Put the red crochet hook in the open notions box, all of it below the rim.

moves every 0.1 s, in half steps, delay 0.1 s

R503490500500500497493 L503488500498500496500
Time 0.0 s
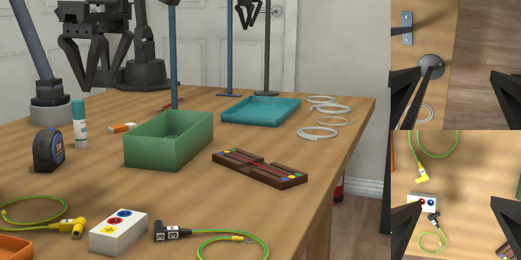C516 R468530415498600500526500597066 L538527624498600501526500597066

R515492507501504496500
R532496517501508496486
R561500532499516494500
R589502549499522494493
R609504559499526494500
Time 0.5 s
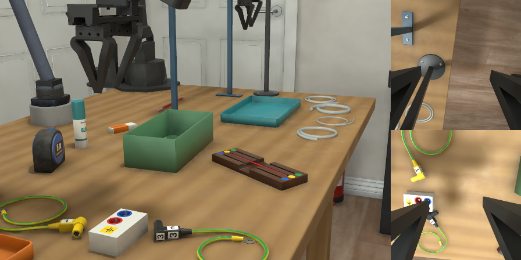C516 R472532418498600500532501595047 L538527624498600500526500597066

R619506565499528494492
R624506566501528493500
R624504566501530493493
R623502567501530493500
R621504569501530493500
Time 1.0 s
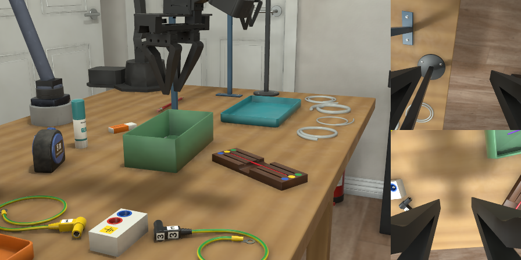C516 R495535429498600500551501586030 L538527624498600500526500597066

R619512569502530494500
R615520567501530496500
R607536561501530496500
R598550556501530493500
R581562545501528493500
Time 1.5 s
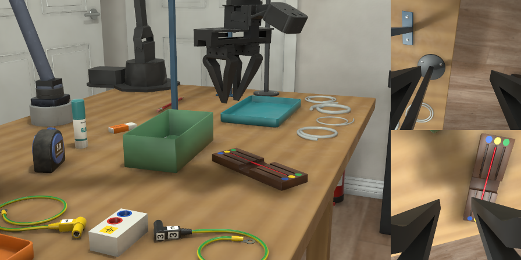C516 R516543441498600500569501572030 L538527624498600500526500597066

R564564535501526493500
R546556526501522493500
R534542519501516493500
R525522514501510493500
hold
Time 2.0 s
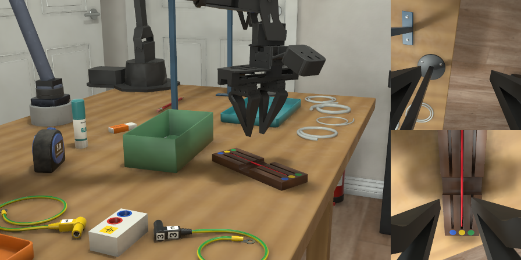C516 R525558446499600499580501560030 L538527624498600500526500597066

hold
hold
R511482506502500491486
R509498505503502490500
R506518502507504488500
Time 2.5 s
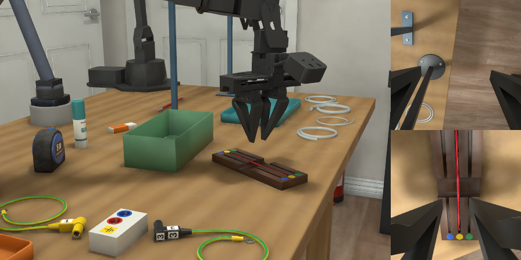C516 R526560447500600500581500559021 L538527624498600500526500597066

R503530500507506488500
R504530498
R506516495
R506506495
R506496495
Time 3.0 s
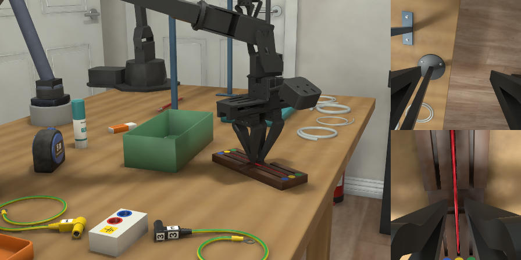C516 R526570447503600502582496558016 L538527624498600500526500597066

hold
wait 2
R506488495
R505492496501504496484
hold
hold
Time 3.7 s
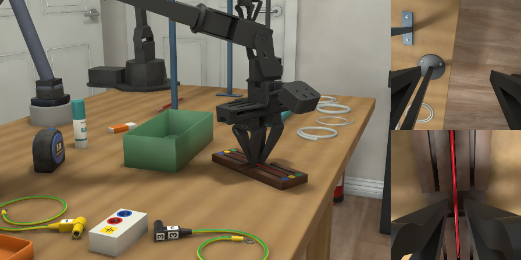C516 R526571447504600502582495558010 L538527624498600500526500597066

hold
R505482496
R510452497
R513416500
R513376503502512494500
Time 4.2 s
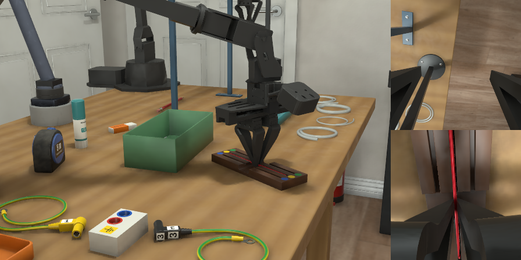C516 R525571447503600502582497557001 L538527624498600500526500597066

R511352509503522492500
R493348515503534490500
R475360526504542488500
R454382540503544490500
R438404551503546492500
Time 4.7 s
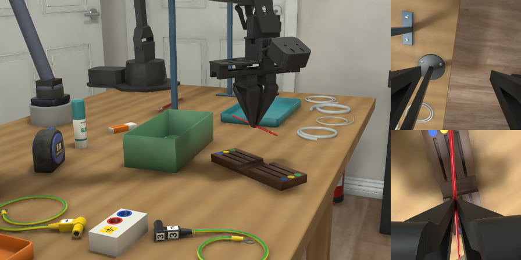C516 R524552448502600502592497539001 L538527624498600500526500597066

R425430558504546495500
R418446560504546495500
R414460562505546494500
R412468561505546494500
R412474561504546495500
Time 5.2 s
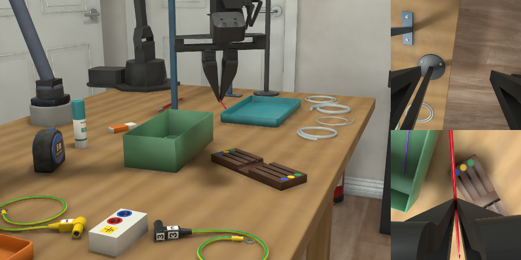C516 R508545459502600502600498505001 L538527624498600500526500597066

R413478559504546495500
R416486559504546495500
R422494556504544495500
R437502545504536495500
R454504533504528495500
